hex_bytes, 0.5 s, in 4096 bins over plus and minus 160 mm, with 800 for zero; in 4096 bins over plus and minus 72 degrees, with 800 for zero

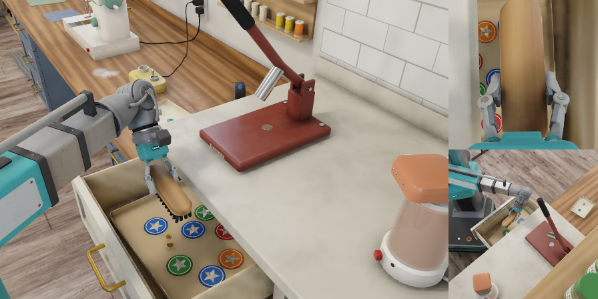R -128 586 682, 30 82 -49, -82 -5 -58, 41. Camera 1497, 0 58 81, 100 0 0

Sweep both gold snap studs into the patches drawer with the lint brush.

7A88EC86582976D83A8BB
